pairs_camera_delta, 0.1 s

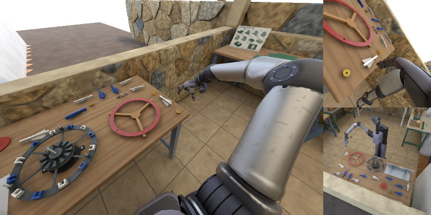R 146 -69 639, 0 70 72, -80 -43 42, 81, tips 13 -11 103, 20 89 104, 5 90 105, -9 34 56. Base. Head -26 46. Camera 535, 0 -70 -72

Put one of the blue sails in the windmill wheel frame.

position x=+0 y=+0 z=+1 thumb thumb_x=+0 thumb_y=+0 thumb_z=+0 ring ring_x=+0 ring_y=+0 ring_z=+1 | base forward=+5 left=-7 turn_left=+1.7 | head pan=+0.1 tilt=+0.0
